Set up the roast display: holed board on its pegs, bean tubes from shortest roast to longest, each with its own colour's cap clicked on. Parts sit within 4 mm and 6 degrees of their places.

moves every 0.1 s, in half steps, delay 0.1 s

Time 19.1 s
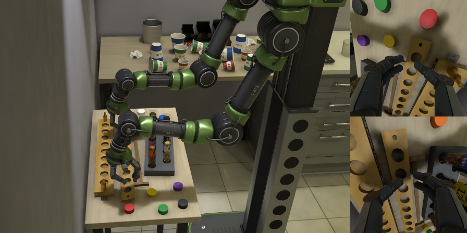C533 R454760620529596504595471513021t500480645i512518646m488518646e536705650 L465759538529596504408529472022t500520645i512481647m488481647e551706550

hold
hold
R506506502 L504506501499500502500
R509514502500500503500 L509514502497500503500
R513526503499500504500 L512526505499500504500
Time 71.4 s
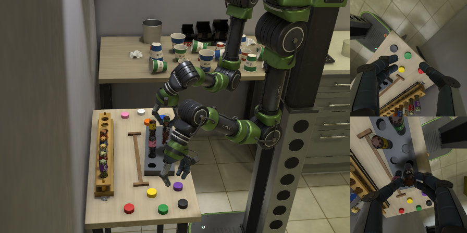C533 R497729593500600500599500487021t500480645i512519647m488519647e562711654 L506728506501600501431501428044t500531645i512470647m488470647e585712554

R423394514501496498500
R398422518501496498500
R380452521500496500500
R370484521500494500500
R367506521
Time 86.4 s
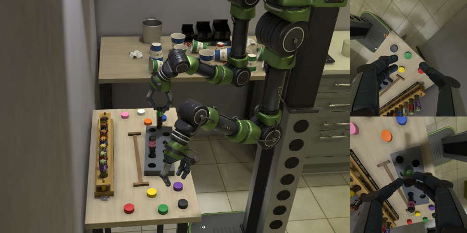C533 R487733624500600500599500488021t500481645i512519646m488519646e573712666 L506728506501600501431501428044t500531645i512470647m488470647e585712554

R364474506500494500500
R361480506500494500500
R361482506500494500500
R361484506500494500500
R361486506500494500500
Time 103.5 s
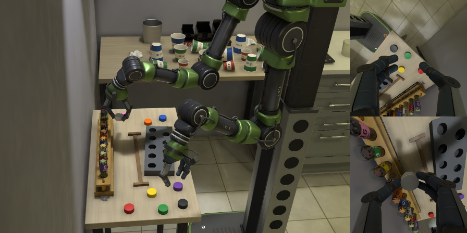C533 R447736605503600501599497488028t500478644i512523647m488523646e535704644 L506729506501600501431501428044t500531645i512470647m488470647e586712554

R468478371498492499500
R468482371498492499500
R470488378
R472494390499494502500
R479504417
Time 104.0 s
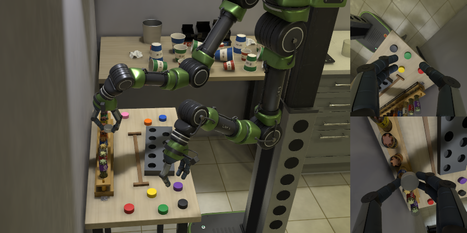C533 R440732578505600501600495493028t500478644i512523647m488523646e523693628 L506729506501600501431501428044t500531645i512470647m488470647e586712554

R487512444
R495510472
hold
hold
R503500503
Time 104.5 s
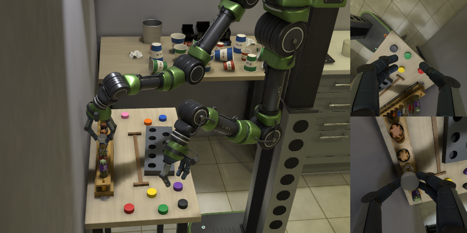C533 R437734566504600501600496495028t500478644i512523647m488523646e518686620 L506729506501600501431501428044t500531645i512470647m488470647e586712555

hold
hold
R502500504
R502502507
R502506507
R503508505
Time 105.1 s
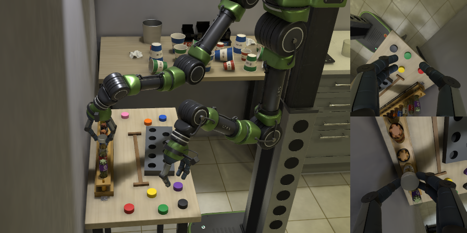C533 R437734566504600500600496495028t500478644i512523647m488523646e518686621 L506729506501600501431501428044t500531645i512470647m488470647e586712554

R502512504
R503512503t500516495i500483494m500485495
R503514503
R503512503
R502512501
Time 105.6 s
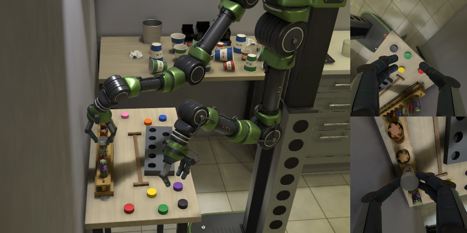C533 R437737566504600500600496495028t500478645i512522646m488522646e519686621 L506729506501600501431501428044t500531645i512470647m488470647e586712554

R500512503
R500510503
hold
R503502503
hold
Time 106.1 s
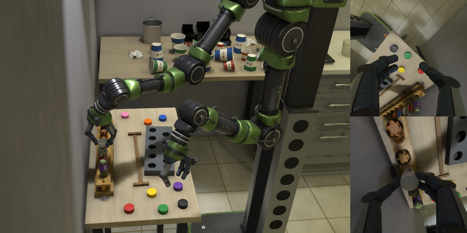C533 R437739566504600500600496495028t500477645i512522646m488522646e519686621 L506729506501600501431501428044t500531645i512470647m488470647e586712554

hold
hold
R502502501t500521492i500481493m500482494
R502508501t500533482i500471487m500472488
R502514504t500538478i500467484m500468485
R502520504
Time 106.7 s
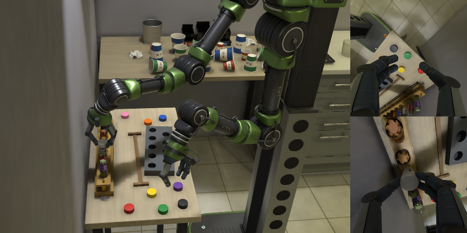C533 R437740566504600500600496495027t500478644i512522646m488522646e519687621 L506729506501600501431501428044t500531645i512470647m488470647e586712554

R502528504m500467485
R503532503t500536480i500466484
R505534504
Rt500537478i500467486m500468486
hold
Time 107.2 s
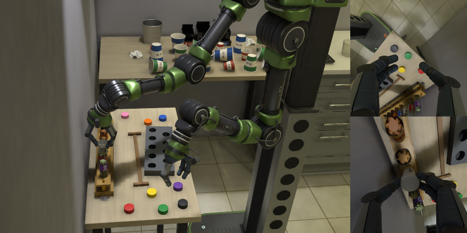C533 R437741566503600500600497495026t500479644i512522646m488522646e518686621 L506728506500600501431501428044t500531645i512470647m488470647e586712554

hold
R505512504t500520492i500482495m500483495
R503496503500500500500t500499500i500499500m500499500
R503494503t500498501i500501500m500501500
R503492503t500497501i500502500m500502500
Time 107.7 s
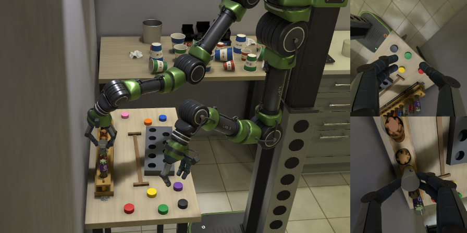C533 R437741566504600500600496495028t500479643i512524646m488523646e518686621 L506729506501600501431501428044t500531645i512470647m488470647e585712554

R503482503t500497500i500503500m500503500
R506468505t500495500i500504500m500504500
R513454519t500494501i500504500m500504500
R523452538
R538464566500502500500
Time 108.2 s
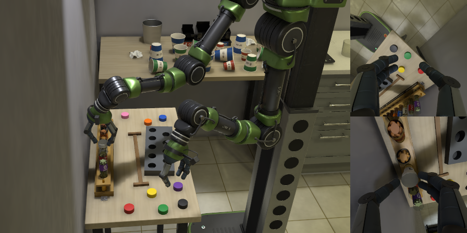C533 R437737566503600500600497495039t500473644i512528646m488528646e519687622 L506729506501600501431501428044t500531645i512470647m488470647e586712554

R553482592
R562500610500504500500t500499500
R568510618
R570518619502504501500
R570524619502504501500
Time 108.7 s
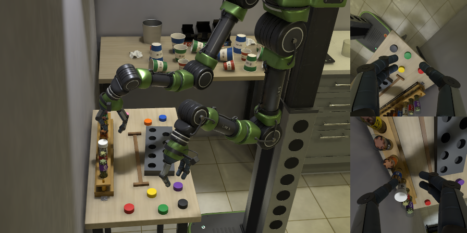C533 R447733584503600499600497494043t500470645i512530646m488530646e530699634 L506729506501600501431501428044t500531645i512470647m488470647e586712554

R569528616502506501500
R568530615500506500500
R568532615500506500500
R568534615500506500500
R568536615502506501500
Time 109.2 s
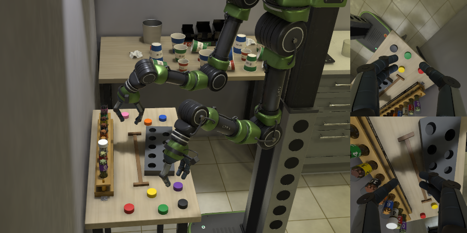C533 R460739608502600499599498490043t500469645i512530646m488530646e548709650 L506728506501600501431501428044t500531645i512470647m488470647e586712554

R568536615502506501500
R568538615
R566538614502504501500
R568540612502506501500
R568542612
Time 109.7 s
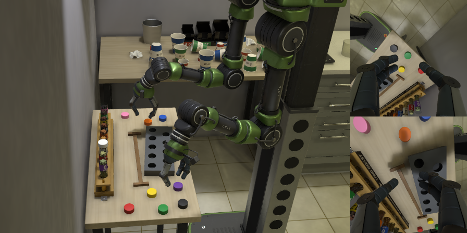C533 R474747632501600500599499486043t500469645i512530646m488530646e568712662 L506728506501600501431501428044t500531645i512470647m488470647e586712554

R568544612500506500500
R565546610
R561548601502504501500
R554548591
R543546567
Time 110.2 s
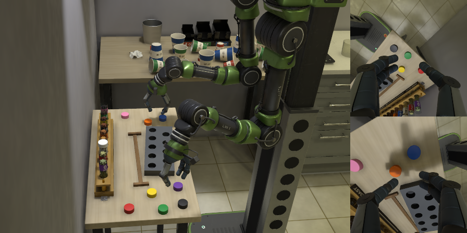C533 R487756654500600499599499483043t500469645i512530646m488530646e589709666 L506728506501600501431501428044t500531645i512470647m488470647e585712554

R528538545
R515526523
hold
hold
hold
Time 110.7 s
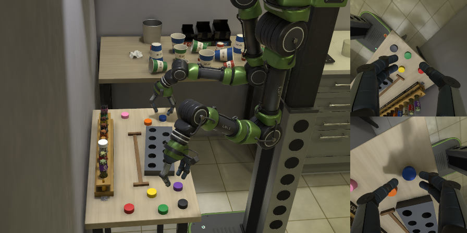C533 R492763664500600500598500482043t500469645i512530646m488530646e596707663 L506728506501600501431501428044t500531645i512470647m488470647e585712554

hold
R503508500
R503518500
R502530501
R502538501t500503500i500496500m500497500
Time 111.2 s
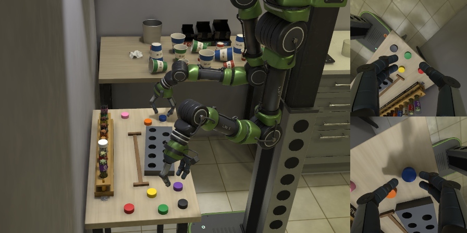C533 R492765664500600500598500482043t500469645i512530646m488530646e596707663 L506728506501600501431501428044t500531645i512470647m488470647e585712554

R502536501t500504500i500495500m500496500
R502530501
R500518500t500504500i500496500m500496500
Rt500504500i500496500m500496500
Ri500496500
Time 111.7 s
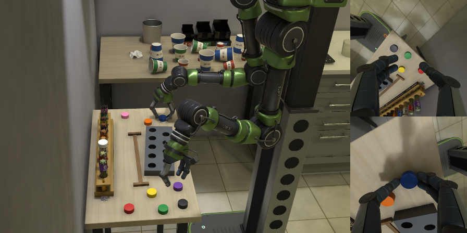C533 R492771664500600500598500482034t500474645i512525646m488525646e596708663 L506728506501600501431501428044t500531645i512470647m488470647e585712554

Rt500499500i500501500m500496500
Rt500499500i500499500m500501500
R503498500t500507498i500495498m500496499
R503486500t500515496i500489497m500492498
R498468496t500512497i500492498m500493498
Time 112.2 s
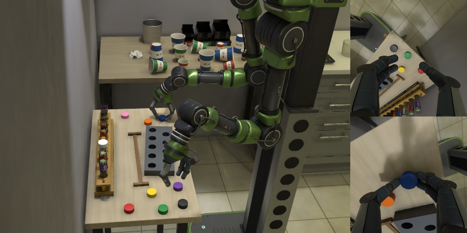C533 R492771664500600500598500482031t500475645i512523646m488523646e595708663 L506728506501600501431501428044t500531645i512470647m488470647e585712554

R488448480t500511497i500490498m500491498
R474432460i500489497
R458426435498498499500t500511497i500488497m500490498
R445428417500496497500
R437434405
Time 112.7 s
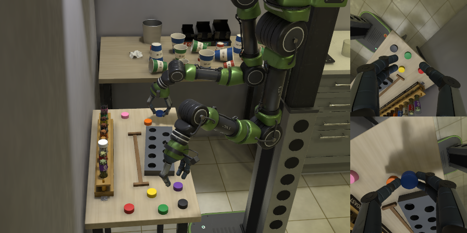C533 R487760656500600500599500483029t500477645i512523646m488522646e592709665 L506728506501600501431501428044t500531645i512470647m488470647e585712554

R433440399500496497500
R433446396498496499500
R433450393498494499500
R433452393498494499500
R431454392498494499500
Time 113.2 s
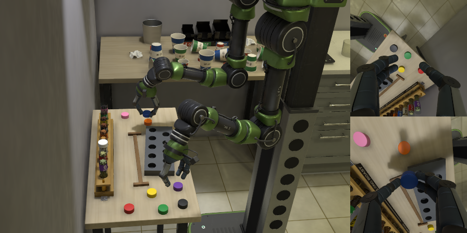C533 R473749635502600500599498486029t500477645i512523646m488522646e571712664 L506729506501600501431501428044t500531645i512470647m488470647e585712554

R430456394498494499500
R430458394498494499500
R431460392498494499500
R430460391498494499500
R430462391
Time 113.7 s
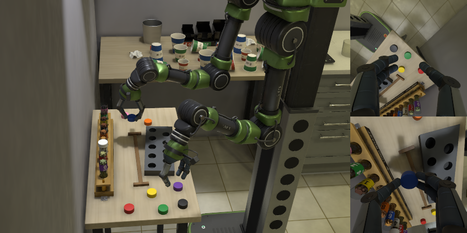C533 R459740613503600500600497491028t500477645i512523646m488521646e549709653 L506729506501600501431501428044t500531645i512470647m488470647e586712554

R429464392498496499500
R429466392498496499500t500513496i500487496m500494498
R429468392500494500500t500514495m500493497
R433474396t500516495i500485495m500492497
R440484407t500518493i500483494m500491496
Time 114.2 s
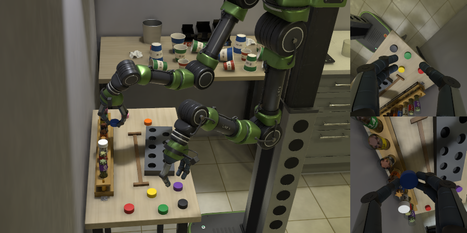C533 R444734590504600500600496494028t500477645i512523647m488519646e530700637 L506729506501600501431501428044t500531645i512470647m488470647e586712554

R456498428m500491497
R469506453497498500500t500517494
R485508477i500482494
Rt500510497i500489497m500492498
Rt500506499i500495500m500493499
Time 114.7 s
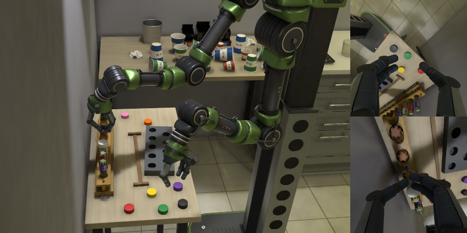C533 R436734578505600500600495495000t500493639i512508641m488511643e520691628 L506729506501600501431501428044t500531645i512470647m488470647e586712555

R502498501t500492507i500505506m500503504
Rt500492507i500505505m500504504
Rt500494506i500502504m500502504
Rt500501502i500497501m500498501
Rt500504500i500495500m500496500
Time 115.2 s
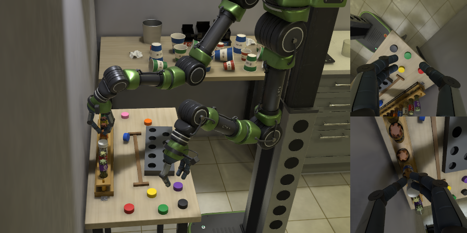C533 R435734578504600500600496495006t500488646i512510647m488511647e520691627 L506729506501600501431501428044t500531645i512470647m488470647e586712555

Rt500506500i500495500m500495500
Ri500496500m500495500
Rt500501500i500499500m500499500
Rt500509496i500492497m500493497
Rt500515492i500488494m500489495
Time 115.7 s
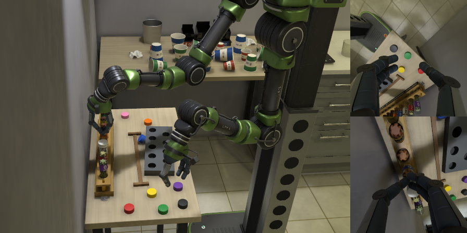C533 R435734578504600500600496495000t500493646i512505647m488506646e520691627 L506729506501600501431501428044t500531645i512470647m488470647e586712554

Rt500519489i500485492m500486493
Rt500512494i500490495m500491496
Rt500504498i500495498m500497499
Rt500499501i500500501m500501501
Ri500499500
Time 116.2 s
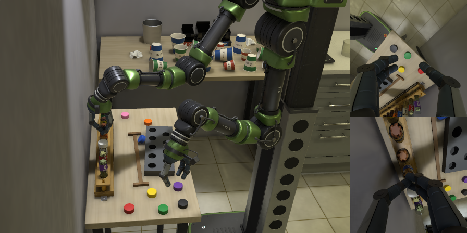C533 R435734578504600500600496495000t500497644i512503646m488504646e520691627 L506729506501600501431501428044t500531645i512470647m488470647e586712554

Ri500499500
Rt500500499i500499499
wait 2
Rt500501499
R504498508t500501500i500501500m500501500 L498502506t500498500i500501500m500501500
R510496522t500491502i500509501m500509501 L484510516506498500500t500494499i500504499m500505499
R521494544500502500500t500479502i500521501m500520501 L467522530511494496500t500499500i500501500m500501500
R533494572500504500500t500474501i500525500m500524500 L447536547518490494500
R542492599500506500500t500481500 L433544564523488491500
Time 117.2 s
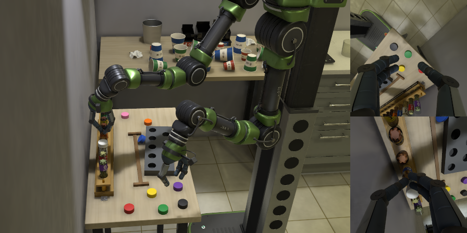C533 R437733580504600500600496495006t500488646i512510647m488511647e521692629 L503730508501600503432503427038t500528645i512472646m488473646e584712554

R551490616502508501500 L423546576525486489500
R556486629502510501500 L421546585526484488500
R559486631502512501500 L423544592524484487500
R561486633502514501500 L424542596522482487500
R561488633502514501500 L429540600519480484500
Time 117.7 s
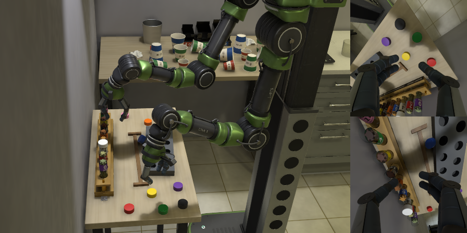C533 R446731603503600499599497489043t500469646i512530646m488529646e533703642 L488740523508598521440521423041t500530645i512472647m488472647e572711550

R561488633502514501500 L433538603517480483500
R559488631502514501500 L438534607513480482500
R559488631502514501500 L443532611511478481500
R559488631502514501500 L447530615508478481500
R559488631502514501500 L452528619506476481500
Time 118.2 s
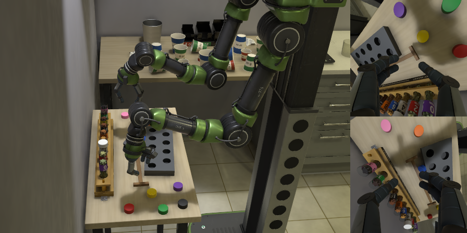C533 R458729630501600499598498479044t500469646i512530646m488530646e548709655 L474748544516593533455537418041t500530645i512472647m488472647e557708550

R559488631502514501500 L458526621501476480500
R559490628502512501500 L465526622498476480500
R556494623502510501500 L472524626496476481500
R550498608 L481520628493476481500
R540502583502506501500 L487518630488476480500
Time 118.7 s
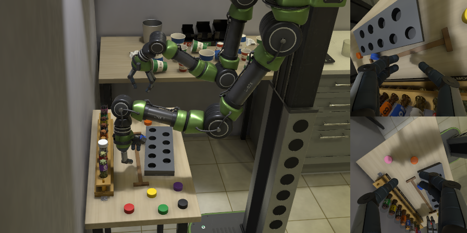C533 R469727657500600499596500470044t500469646i512530646m488530646e562712662 L465754569524590538476543413041t500530645i512472647m488472647e542703557

R529504556 L495516630484476481500
R517504530 L505516630480476483500
R508502512501500498500 L514514629476476485500
L525512626472476487500
L531510615471478488500
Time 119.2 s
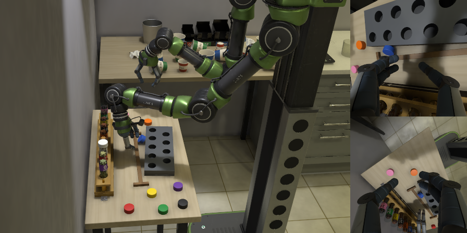C533 R475728669500600500595500468044t500469646i512530646m488530646e568712662 L464758596529590532497534406041t500530645i512472647m488472647e531694570

L532510595472484492500
L527510570478488495500
L519506540
hold
hold
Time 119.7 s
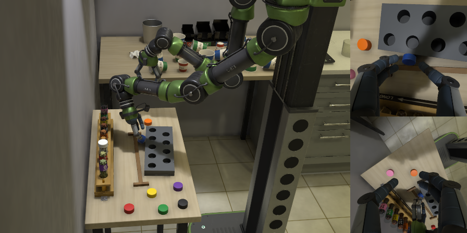C533 R475728669500600500595500468044t500469646i512530646m488530646e568712662 L469760615532593519509517402041t500530645i512472647m488472647e525685583

hold
hold
hold
hold
hold
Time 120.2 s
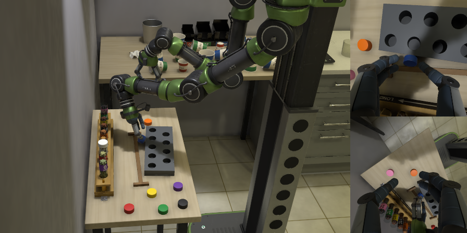C533 R474728669500600500595500468044t500469646i512530646m488530646e568712662 L469761616532593519510516402041t500530645i512472647m488472647e524685584

R503498497
hold
hold
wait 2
L503502497506508500500
L504506493514520496500
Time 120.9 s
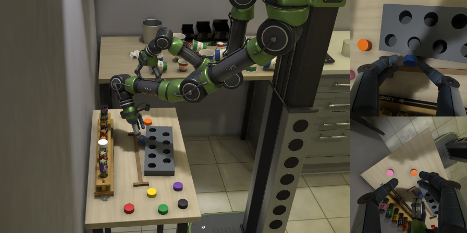C533 R474728669500600500595500468044t500469646i512530646m488530646e568712662 L469761616532593519510516402041t500530645i512472647m488472647e524685584

L502510491521530494500
L502510491525536492500
L504510493526536491500
L504510493525536492500
L502512494525536492500
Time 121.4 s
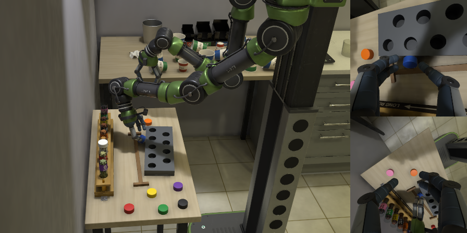C533 R474728669500600500595500468044t500469646i512530646m488530646e568712662 L470762615540588524492529405041t500530645i512472647m488472647e524685582

L501512496522534492500
L500514497518526494500
L501514498
L503514500
L503512500
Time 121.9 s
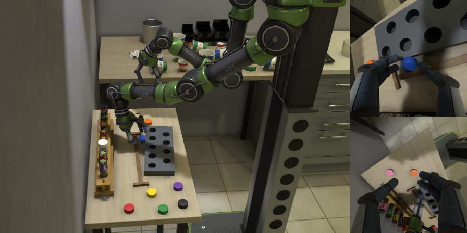C533 R474728669500600500595500468044t500469646i512530646m488530646e568712662 L470765614550582526475543413041t500530645i512472647m488472647e521683581

L503512500
L503514500
L503514500
L503510500
hold
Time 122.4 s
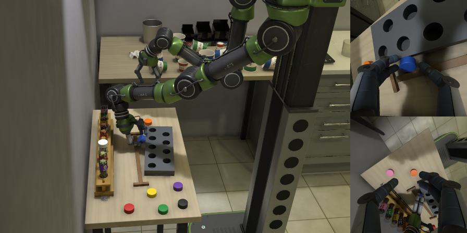C533 R475728669500600500595500468044t500469646i512530646m488530646e568712662 L470768615550582527474544414041t500530645i512472647m488472647e519680582

hold
L504498498t500502501
hold
hold
Lt500502501
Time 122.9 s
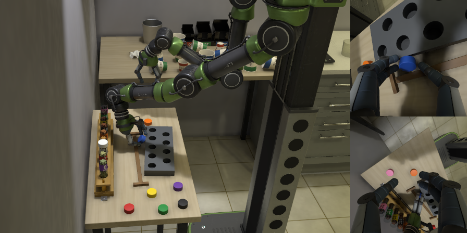C533 R475728669500600500595500468044t500469646i512530646m488530646e568712662 L470769615550582527474543414040t500529645i512472647m488472647e518679583

Lt500503500
hold
Lt500496500i500504500m500504500
Li500505500m500505500
L505500497m500505500
Lt500495500i500505500m500505500
Lt500498500i500505500m500501500
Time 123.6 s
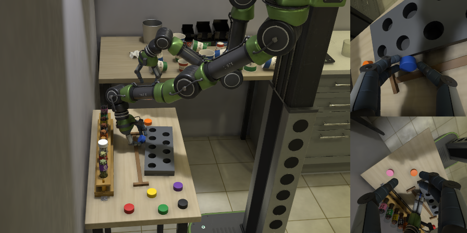C533 R474728669500600500595500468044t500469646i512530646m488530646e568712662 L470769615550582527474544414034t500526646i512475647m488475647e519680582

L504498498500502500500t500500499
Lt500501500i500505500
Li500506500
hold
Li500506500
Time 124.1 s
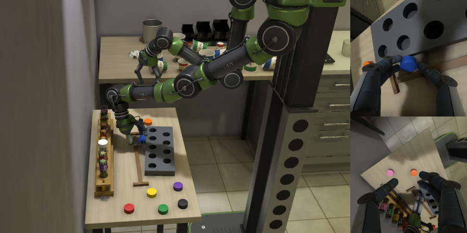C533 R475728669500600500595500468044t500469646i512530646m488530646e568712662 L470769615551582526474544414033t500527646i512478647m488475647e518680582

Lt500498499i500502499
Lt500491497i500507497m500507498
Lt500484494i500513495m500512496
Lt500480493i500517494m500516495
Lt500482494i500517494
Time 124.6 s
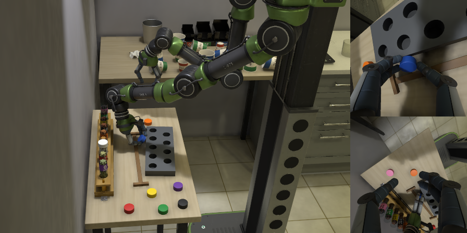C533 R475728669500600500595500468044t500469646i512530646m488530646e568712662 L470769615551582526474544414029t500524644i512479647m488477646e518680582

L503502497
Lt500484495m500516495
hold
hold
hold
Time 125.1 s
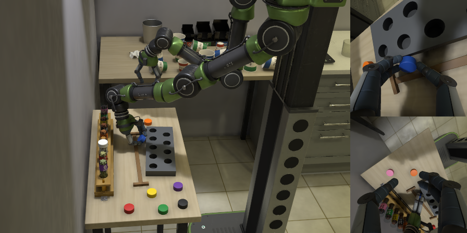C533 R475728669500600500595500468044t500469646i512530646m488530646e568712662 L470769615551582526474544414028t500523644i512479646m488477646e518679583

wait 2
L504500498
L504494498
L503486497
L500472497
L497460497
L500466497
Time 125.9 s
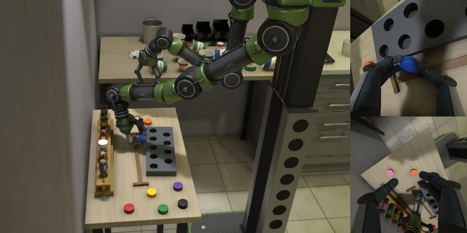C533 R474728669500600500595500468044t500469646i512530646m488530646e568712662 L470767615550582526474544414028t500523644i512480646m488477646e520681582

hold
hold
hold
hold
hold
hold
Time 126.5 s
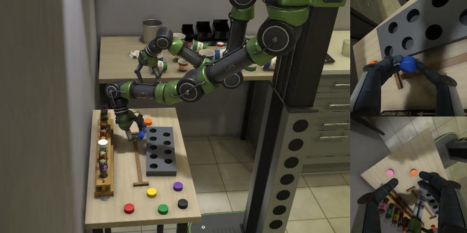C533 R474728669500600500595500468044t500469646i512530646m488530646e568712662 L469763614551582526473544414028t500523644i512480646m488477646e521683581

hold
L503498497
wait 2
L501482496500502503500
L500464494502504507500
L492440485506512515500
L484424476508520522500
L476420464510526529500
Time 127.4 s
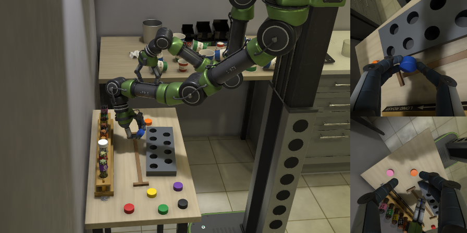C533 R474728669500600500595500468044t500469646i512530646m488530646e568712662 L468759614548584526470543415028t500523644i512480646m488477646e525687579

L469424456510530532500
L465436452510532535500
L462446449510532535500
L460454448510532535500
L460458448510532535500
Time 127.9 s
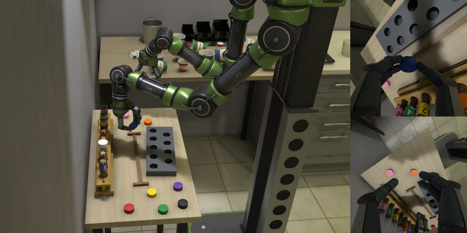C533 R475728669500600500595500468044t500469646i512530646m488530646e568712662 L461744605533591523444539427028t500523644i512480646m488477646e533695573

L460464445510530535500
L460466445510530535500
L458468444510530537500
L455470441510532537500
L452470439510532537500
